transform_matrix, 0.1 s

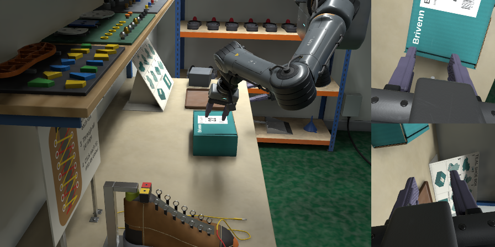R 237 -130 152, 96 10 -26, 26 3 97, 50. L 371 154 166, 25 -37 -89, -97 -14 -21, 50. Base. Camera 330 1507 739, 10 -91 -41, -99 -12 1
right matrix: -0.101 0.260 0.960 0.237 0.995 0.027 0.098 -0.130 0.000 0.965 -0.262 0.152; gripper: 0.050
left matrix: 0.048 -0.968 0.246 0.371 -0.916 -0.141 -0.374 0.154 0.397 -0.208 -0.894 0.166; gripper: 0.050
base: 0.000 0.000 0.000

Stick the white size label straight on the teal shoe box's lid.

right matrix: -0.100 0.260 0.960 0.237 0.995 0.027 0.096 -0.130 -0.001 0.965 -0.262 0.152
left matrix: 0.040 -0.969 0.242 0.376 -0.915 -0.133 -0.381 0.184 0.402 -0.207 -0.892 0.170
